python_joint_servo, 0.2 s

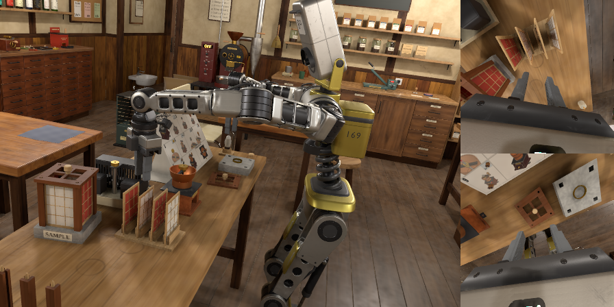R joints 78 49 -68 121 -90 105 -90, 370 -181 231, 0 0 -100, -34 -94 0, 52. L joints 111 47 -123 62 -69 82 58, 541 399 231, 0 0 -100, -75 66 0, 34. Torso joints 449. Base. Camera 206 1357 663, 9 -94 -33, -98 -14 11
right.servo_j([1.357, 0.859, -1.187, 2.104, -1.579, 1.833, -1.575])
right.gripper.move(0.052)
left.servo_j([1.942, 0.815, -2.146, 1.074, -1.200, 1.438, 1.010])
left.gripper.move(0.034)
torso.move(0.449)
base.move(0.000, 0.000, 0.000)

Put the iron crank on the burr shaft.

right.servo_j([1.357, 0.860, -1.186, 2.104, -1.579, 1.833, -1.575])
left.servo_j([1.940, 0.812, -2.146, 1.069, -1.200, 1.438, 1.008])
base.move(0.000, 0.000, -0.106)
